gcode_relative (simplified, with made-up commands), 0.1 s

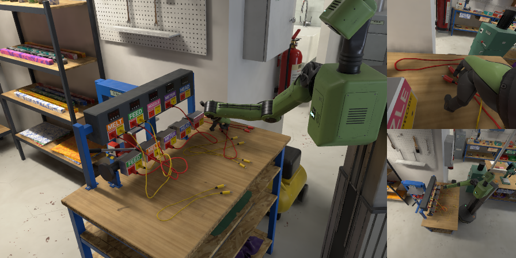R 396 -594 30, 20 -33 -92, -89 -46 -2, 37, tips 15 11 114, 15 83 114, 6 43 74, -10 40 66. Base. Camera 537 942 855, 0 -88 -47, -100 2 -3

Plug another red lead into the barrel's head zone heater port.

G91 G1 X-0.9 Y-3.2 Z-6.3 A0.8 B0.4 C-1.3 S37.1
